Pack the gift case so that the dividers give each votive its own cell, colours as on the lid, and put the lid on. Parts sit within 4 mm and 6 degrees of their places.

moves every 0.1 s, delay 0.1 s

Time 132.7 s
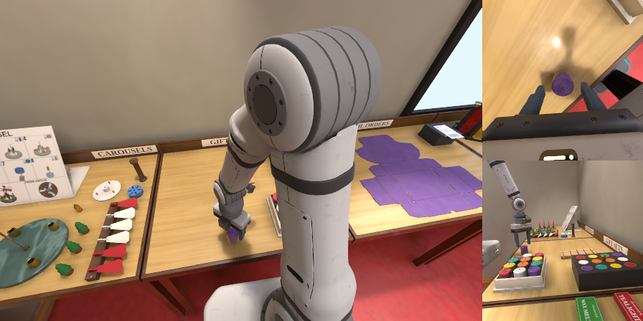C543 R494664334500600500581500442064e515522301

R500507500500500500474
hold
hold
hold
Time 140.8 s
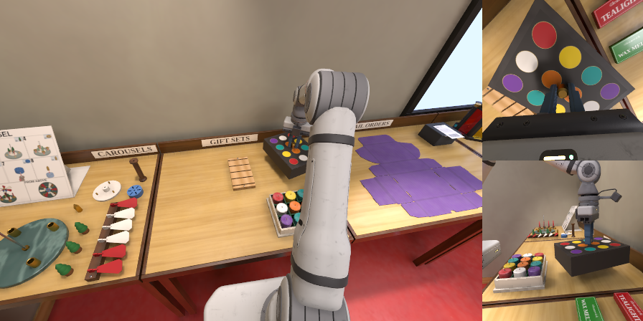C543 R559639417500600501598500479019e545537332

R499496430499460500500
R499498430499460500500
R500499429499460500500
R500500431500460500500
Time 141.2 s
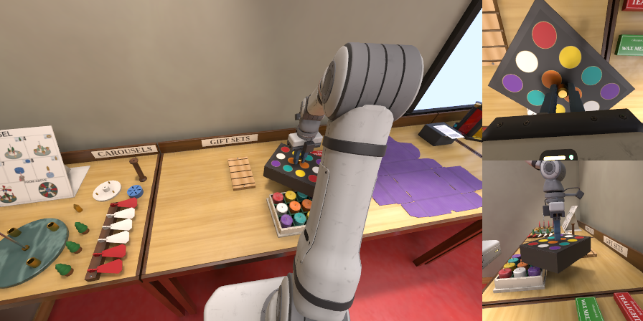C543 R559638391500600500595500531019e543527316

R499502439500465500500
R500503449499471500500
R500506466499480500500
R500507481499489500500
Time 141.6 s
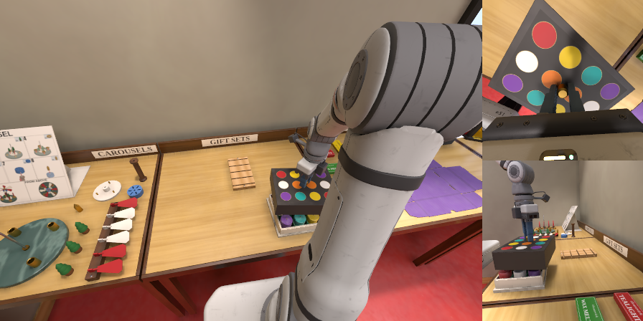C543 R559639364501600501564499577019e541518295

R500505492499495500500
hold
hold
hold
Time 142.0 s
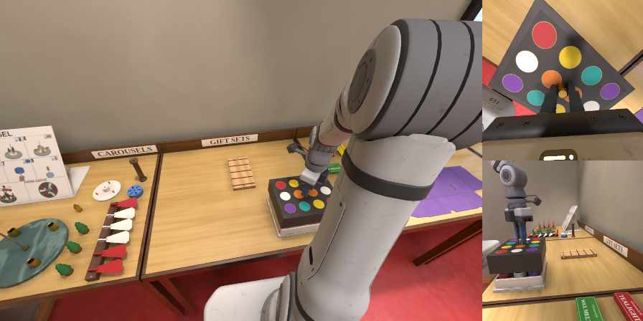C543 R559641360501600500559500581019e541518295

R500500500
R500502500
R500504500500500499500
R500504501
R500504500
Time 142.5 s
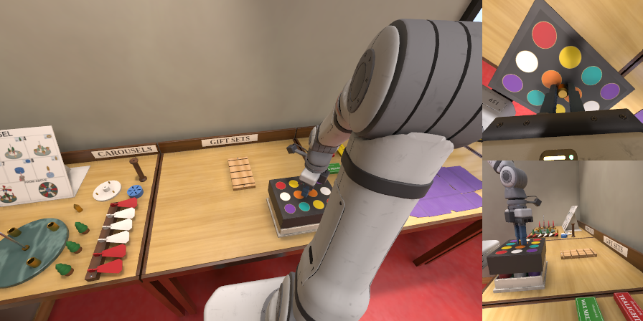C543 R558642360501600500559499581019e541519296

R500505500
R500505500
R500505500
R500504500
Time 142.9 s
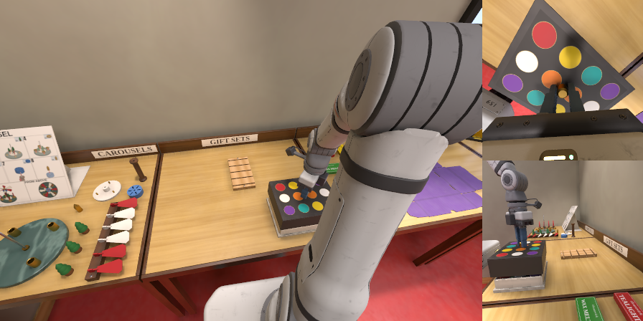C543 R558645360501600500559499581019e541519298

R500504500
R500505500
R500505499
R500505499
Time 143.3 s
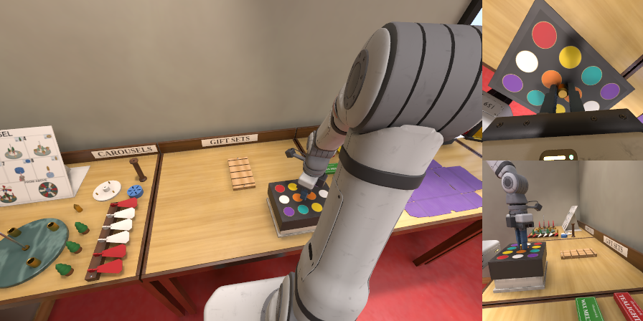C543 R558647361501600500559499581019e542520299

R500504500
R500504500
R500505500
R500505500
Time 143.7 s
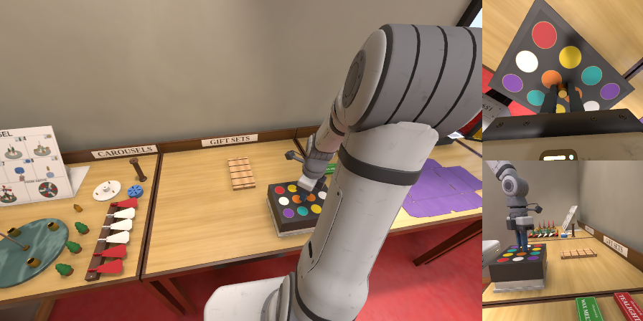C543 R558649360501600500559499581019e542520301

R500505500
R500504500
R500504500
R500505500
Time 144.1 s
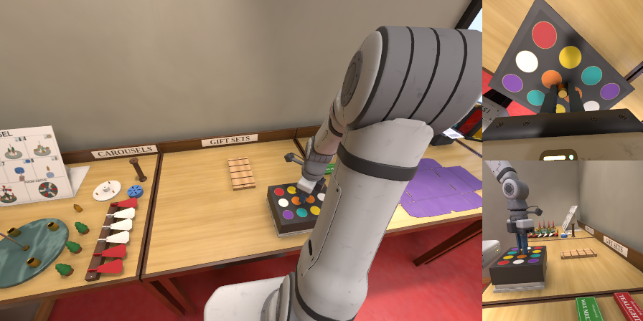C543 R558651361501600500559499581019e543521304

R500505500
R501504500
R501504499
R500504499
